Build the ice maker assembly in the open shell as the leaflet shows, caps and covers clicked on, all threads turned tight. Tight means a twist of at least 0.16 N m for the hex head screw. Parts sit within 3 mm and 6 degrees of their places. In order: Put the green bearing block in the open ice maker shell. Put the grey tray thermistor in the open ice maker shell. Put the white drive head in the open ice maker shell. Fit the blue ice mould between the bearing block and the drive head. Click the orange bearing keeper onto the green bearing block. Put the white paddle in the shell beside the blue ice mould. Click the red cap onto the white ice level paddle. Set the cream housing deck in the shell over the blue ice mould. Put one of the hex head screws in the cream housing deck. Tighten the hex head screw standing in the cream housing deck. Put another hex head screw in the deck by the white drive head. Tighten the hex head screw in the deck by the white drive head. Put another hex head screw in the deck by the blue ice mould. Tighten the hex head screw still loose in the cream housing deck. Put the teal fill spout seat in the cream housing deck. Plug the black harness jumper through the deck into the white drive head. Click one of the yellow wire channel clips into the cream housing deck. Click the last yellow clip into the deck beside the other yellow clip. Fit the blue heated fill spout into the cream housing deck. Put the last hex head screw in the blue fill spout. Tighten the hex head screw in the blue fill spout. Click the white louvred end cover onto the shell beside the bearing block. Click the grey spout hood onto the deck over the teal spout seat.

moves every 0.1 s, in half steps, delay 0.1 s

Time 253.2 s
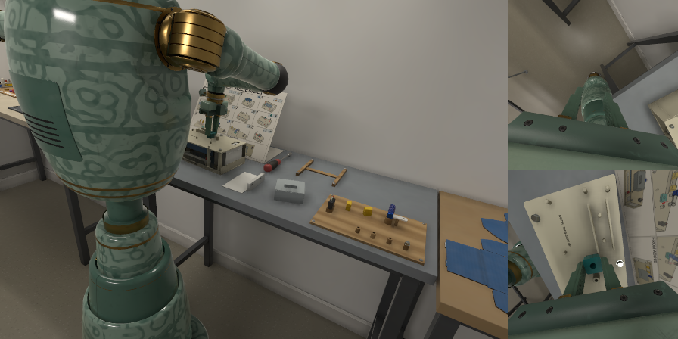C526 R466592526493600499556504583029e517528473 L364580536500600500599500513038e300509508

R496504499502500486500
R496502499
hold
hold
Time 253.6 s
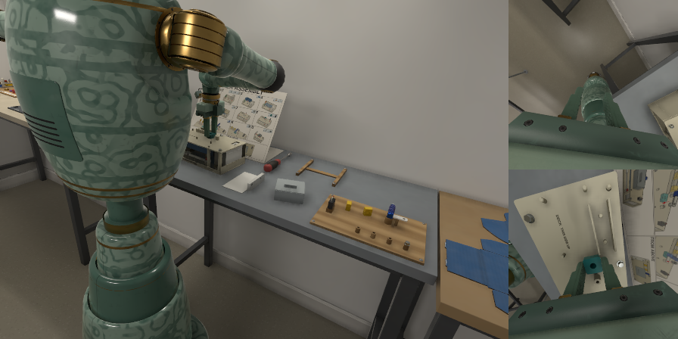C526 R465593526500600500556500583029e515527475 L364580537500600500599500513038e300509508

R500508497
R500514497500500500510
R499512499
hold
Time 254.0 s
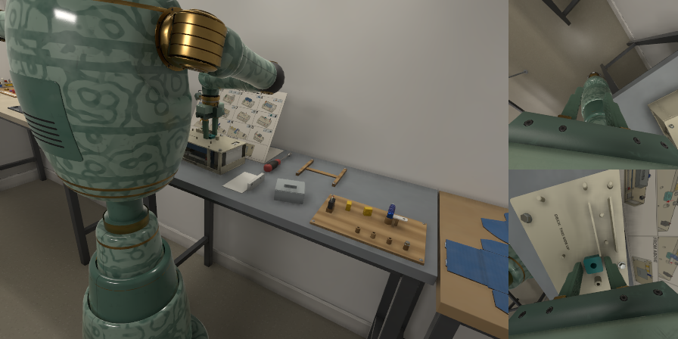C526 R465595526500600500556500583039e515529475 L364580537500600500599500513038e300509508

hold
R501496499
R501486499
R506474497500502500500
R525466479500510500500
